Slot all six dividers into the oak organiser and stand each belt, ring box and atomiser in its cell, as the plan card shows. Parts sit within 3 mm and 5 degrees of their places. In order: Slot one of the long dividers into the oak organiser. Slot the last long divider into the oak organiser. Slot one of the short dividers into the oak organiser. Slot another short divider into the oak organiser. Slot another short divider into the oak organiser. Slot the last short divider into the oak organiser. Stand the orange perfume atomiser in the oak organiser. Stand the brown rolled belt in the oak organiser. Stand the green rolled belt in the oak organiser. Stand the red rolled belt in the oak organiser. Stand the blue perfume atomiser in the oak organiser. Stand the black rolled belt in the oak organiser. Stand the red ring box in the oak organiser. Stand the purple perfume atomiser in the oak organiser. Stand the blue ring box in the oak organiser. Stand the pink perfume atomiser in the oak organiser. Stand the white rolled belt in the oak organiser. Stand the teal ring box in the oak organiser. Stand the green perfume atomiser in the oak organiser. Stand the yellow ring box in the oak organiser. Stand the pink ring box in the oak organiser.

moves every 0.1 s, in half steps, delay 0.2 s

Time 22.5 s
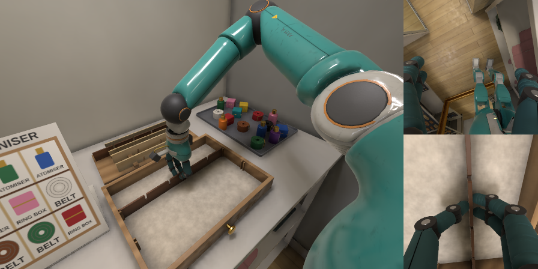C535 R478606349494600505435492576004t500489645i512510646m488510646e535509381 L463564179500600501484499599126t500575645i512426647m488426647e520508131

Rt500498500i500502500m500502500
R500496500t500498500i500502500m500502500
R497476503
R492456512i500500501m500500501
R481450533496500498500
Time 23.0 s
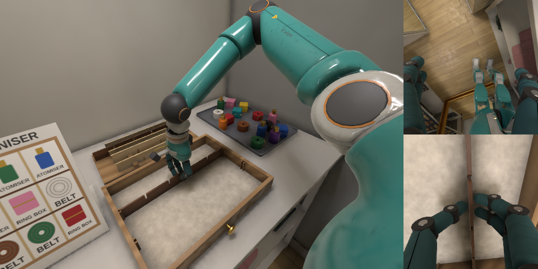C535 R478606349494600505435492576009t500486645i512513646m488513646e535509381 L463564179500600501484499599126t500575645i512426647m488426647e520508131

R470458557493502495500i500499500
R459474580490502492500
R456492597491502490500
R450500602492502491500
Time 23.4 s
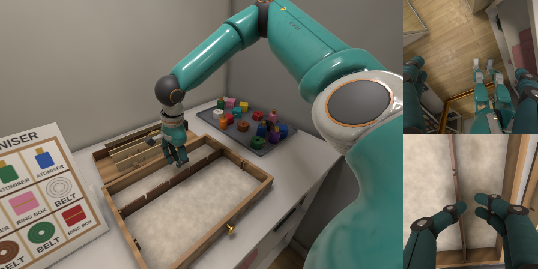C535 R475597355496600503435495576011t500485645i512513647m488513647e539504381 L463564179500600501484499599126t500575645i512426647m488426647e520508131

R446502598493502493500
R436500590
R425500581501502501500e438546491 Le499500501
R414500572507502505500
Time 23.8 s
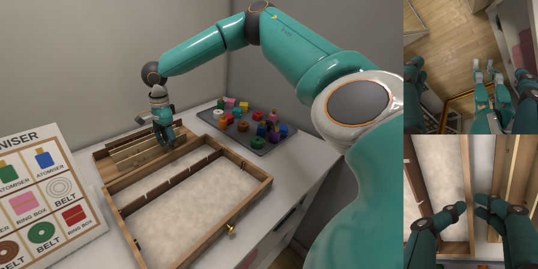C535 R464596376503600495437505577011t500485645i512513647m488513647e533510381 L463564179500600501484499599126t500575645i512426647m488426647e520508131

R408498562510502508500
R406502558512502508500
R410500552512502508500
R428500543510502508500
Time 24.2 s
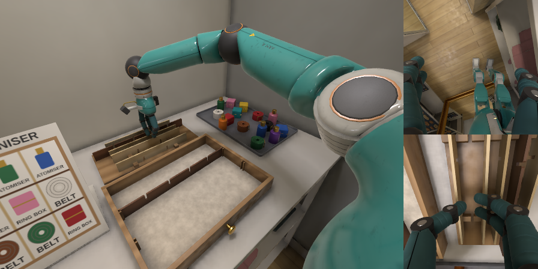C535 R449596390502600496437504578011t500485645i512513647m488513647e518521378 L463564179500600501484499599126t500575645i512426647m488426647e520508131

R450500534507500505500
R475498520
R491498508504500502500
hold
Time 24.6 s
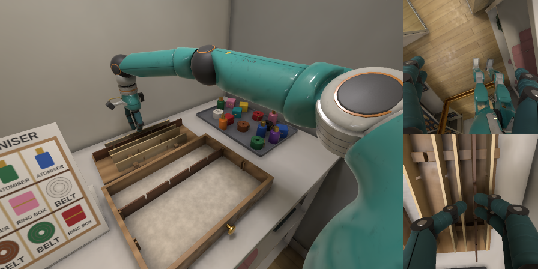C535 R432596400497600501438497579011t500485645i512513647m488513647e501531367 L463564179500600501484499599126t500575645i512426647m488426647e520508131

hold
R500516500
R500532500501502499500
R499540499
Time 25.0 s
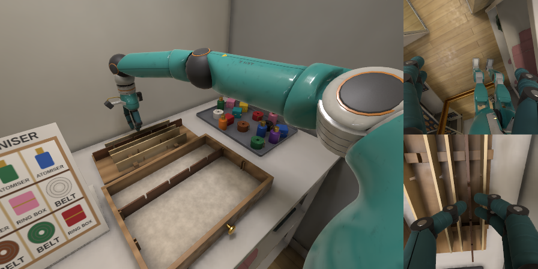C535 R431596401496600503438496578011t500485645i512513647m488513647e499531365 L463564179500600501484499599126t500575645i512426647m488426647e520508131

R500538500
R500532500
R500526500
R500514500
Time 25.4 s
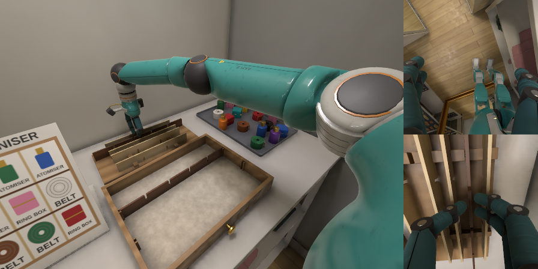C535 R431604401497600503439496579011t500485645i512513647m488513647e498535364 L463565179500600501484499599126t500575645i512426647m488426647e520508131

hold
hold
Rt500503500i500496500m500495499
Rt500504501i500495500m500494500
